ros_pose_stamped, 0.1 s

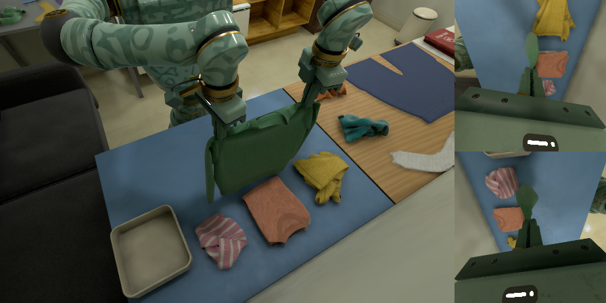R 552 -92 348, 0 0 -100, -99 -16 0, 4. L 553 160 344, 0 0 -100, 99 -16 0, 4. Base. Camera 843 -227 746, -49 26 -83, 45 89 2
right_pose: {position: {x: 0.5520, y: -0.0916, z: 0.3483}, orientation: {x: -0.763, y: 0.647, z: 0.001, w: 0.002}}
right_gripper: {position: 0.0036}
left_pose: {position: {x: 0.5526, y: 0.1597, z: 0.3442}, orientation: {x: -0.762, y: -0.647, z: 0.000, w: 0.001}}
left_gripper: {position: 0.0036}
base: {forward: 0.0000, left: 0.0000, turn_left: 0.000}

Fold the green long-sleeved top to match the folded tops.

right_pose: {position: {x: 0.5581, y: -0.0896, z: 0.3612}, orientation: {x: -0.766, y: 0.643, z: 0.000, w: 0.002}}
right_gripper: {position: 0.0009}
left_pose: {position: {x: 0.5589, y: 0.1610, z: 0.3571}, orientation: {x: -0.765, y: -0.644, z: -0.007, w: 0.002}}
left_gripper: {position: 0.0005}
base: {forward: -0.0001, left: 0.0001, turn_left: 0.000}
